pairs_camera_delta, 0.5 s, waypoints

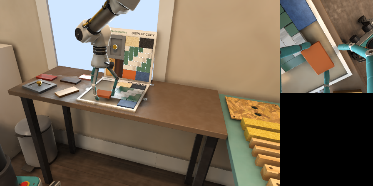R -187 8 894, -6 90 44, -96 6 -26, 84, tips 0 -52 200, 35 20 199, -45 27 200. Base. Camera 477, 5 -88 -47

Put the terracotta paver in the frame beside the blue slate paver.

position x=+19 y=+17 z=-23 rotation rx=-0.7 ry=-0.2 rz=-0.6 grip=-16 thumb thumb_x=+0 thumb_y=+7 thumb_z=-1 index index_x=+0 index_y=+0 index_z=+0 middle middle_x=+8 middle_y=-12 middle_z=-1 | base forward=+0 left=+1 turn_left=+0.0
